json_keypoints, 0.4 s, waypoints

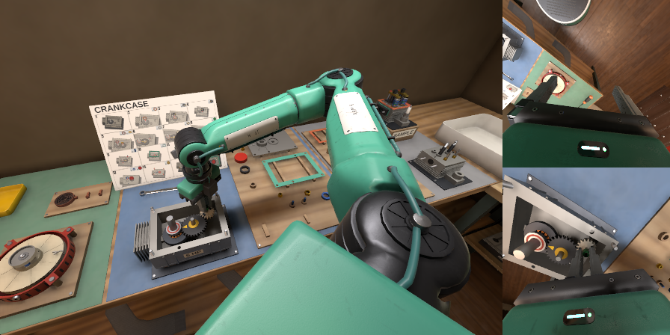R 466 -270 93, 0 0 -100, 15 -99 0, 13. L 465 316 428, 0 0 -100, 0 100 0, 110. Base. Head -49 42. Camera 109 -63 599, 49 -55 -68, -75 -66 0
{"right": {"points": [465.9, -270.0, 213.0, 463.2, -253.7, 93.0, 468.3, -286.4, 93.0]}, "left": {"points": [465.1, 316.0, 548.3, 464.8, 381.0, 428.3, 464.9, 251.0, 428.3]}, "base": [0.0, 0.0, 0.000], "head": [-0.849, 0.739]}

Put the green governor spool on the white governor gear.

{"right": {"points": [466.0, -270.7, 204.8, 463.6, -256.4, 84.8, 468.0, -284.9, 84.8]}, "left": {"points": [464.8, 316.0, 548.3, 464.7, 381.0, 428.4, 464.7, 251.0, 428.3]}, "base": [0.1, -0.1, 0.000], "head": [-0.847, 0.739]}
